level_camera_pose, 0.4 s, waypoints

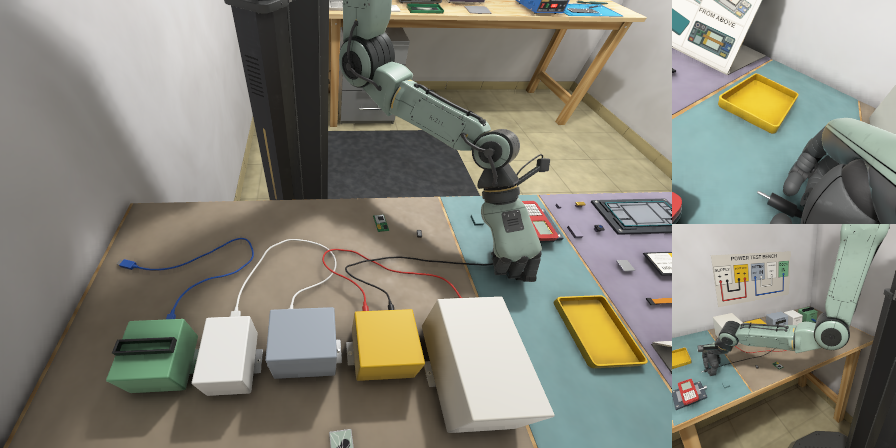R 399 567 374, 24 97 2, 8 0 -100, 11, tips 23 35 128, 23 77 130, 8 52 90, -13 48 80. Base. Camera 564, 2 76 65, 100 -3 0
R600642344524597502508500400011t500500500i500500500m500500500r500500500 B500500500

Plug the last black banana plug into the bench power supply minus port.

R600642344524597502508500400006t499504500i500496500
